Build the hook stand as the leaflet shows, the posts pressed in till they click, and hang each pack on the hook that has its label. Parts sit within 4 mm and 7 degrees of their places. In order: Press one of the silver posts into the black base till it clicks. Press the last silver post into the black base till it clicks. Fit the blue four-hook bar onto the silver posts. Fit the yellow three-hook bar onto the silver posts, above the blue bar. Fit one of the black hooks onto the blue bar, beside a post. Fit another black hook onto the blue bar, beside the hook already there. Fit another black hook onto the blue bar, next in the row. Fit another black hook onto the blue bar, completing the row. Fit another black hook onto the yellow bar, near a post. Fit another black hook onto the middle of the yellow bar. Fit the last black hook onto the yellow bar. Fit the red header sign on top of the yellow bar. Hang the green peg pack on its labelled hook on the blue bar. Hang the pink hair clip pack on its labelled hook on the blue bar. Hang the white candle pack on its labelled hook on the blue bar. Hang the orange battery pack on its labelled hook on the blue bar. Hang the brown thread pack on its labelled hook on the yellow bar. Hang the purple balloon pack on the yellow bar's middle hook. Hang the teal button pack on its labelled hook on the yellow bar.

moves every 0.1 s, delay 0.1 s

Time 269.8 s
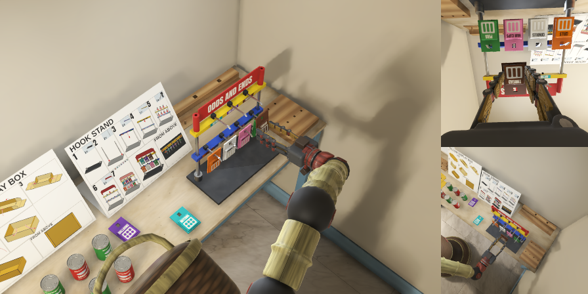C551 R543812521428510569431501428050e553739396

R502495523506501506500
R493497515503501503500
R491497506
R495498501
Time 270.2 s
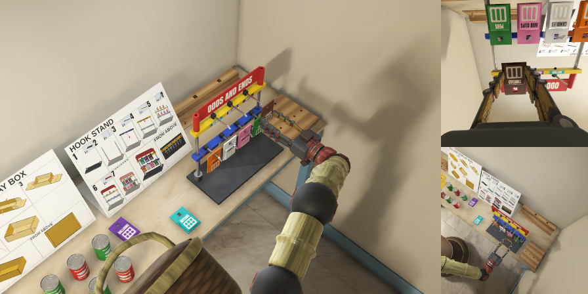C551 R544810530429499570430501429050e557748405

hold
hold
hold
hold
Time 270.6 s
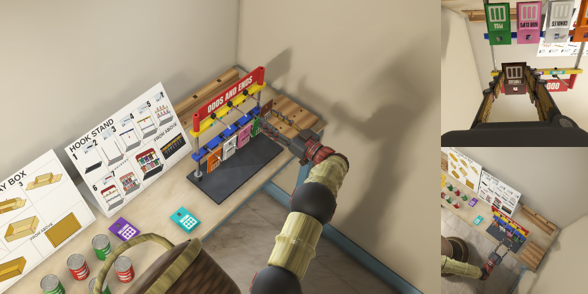C551 R544810530429499570430500429050e557748405

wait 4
R498497498
hold
hold
R500498498
